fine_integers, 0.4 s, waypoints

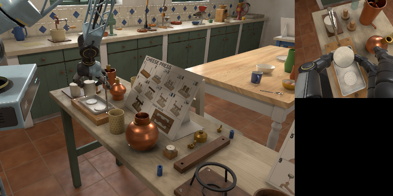R 369 459 140, -2 56 -83, 100 2 -1, 53, tips 0 -40 176, 30 95 176, 0 37 178, -30 99 175. Camera 336 -713 580, 26 87 -42, 96 -28 0
36853,45920,13994,-18558,-18939,-5587,5348,0,-4003,17574,3034,9484,17604,0,3675,17797,-3034,9931,17479

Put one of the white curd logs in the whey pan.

36834,45789,11009,-18734,-18892,-5692,3858,0,-2652,17288,3034,9462,17613,0,1814,17304,-3034,9899,17495
